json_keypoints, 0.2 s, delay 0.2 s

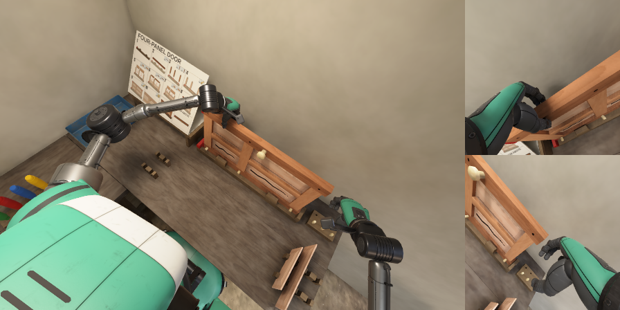R 494 -346 339, 6 -3 -100, 96 26 5, 50, tips 15 14 124, 23 79 125, 6 79 125, -10 40 66, -21 39 60. L 581 131 330, 1 0 -100, -100 1 -1, 26, tips 12 -24 127, 23 -65 124, 6 -65 123, -10 -40 61, -21 -40 55. Base. Camera 139 -117 964, 45 21 -87, 59 -80 12
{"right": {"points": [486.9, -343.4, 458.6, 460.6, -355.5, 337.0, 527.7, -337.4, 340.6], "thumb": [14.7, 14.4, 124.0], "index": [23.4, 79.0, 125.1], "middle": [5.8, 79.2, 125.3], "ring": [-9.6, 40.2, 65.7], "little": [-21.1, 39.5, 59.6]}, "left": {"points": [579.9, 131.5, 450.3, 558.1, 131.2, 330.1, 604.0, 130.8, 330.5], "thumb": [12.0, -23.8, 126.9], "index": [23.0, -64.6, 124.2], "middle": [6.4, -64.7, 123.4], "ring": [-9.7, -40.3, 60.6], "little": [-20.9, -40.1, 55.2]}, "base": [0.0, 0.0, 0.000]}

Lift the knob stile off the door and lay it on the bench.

{"right": {"points": [512.3, -258.1, 497.6, 480.5, -264.2, 376.9, 549.8, -255.4, 378.4], "thumb": [14.8, 14.9, 124.0], "index": [23.3, 78.9, 125.2], "middle": [5.7, 79.4, 125.4], "ring": [-9.7, 40.4, 65.4], "little": [-20.8, 39.5, 59.6]}, "left": {"points": [580.1, 131.9, 450.1, 566.2, 131.5, 329.9, 596.8, 131.2, 330.3], "thumb": [11.9, -32.6, 125.7], "index": [22.7, -60.2, 123.1], "middle": [5.7, -60.6, 122.1], "ring": [-9.9, -40.4, 60.9], "little": [-20.4, -40.2, 55.2]}, "base": [0.1, 0.1, 0.000]}
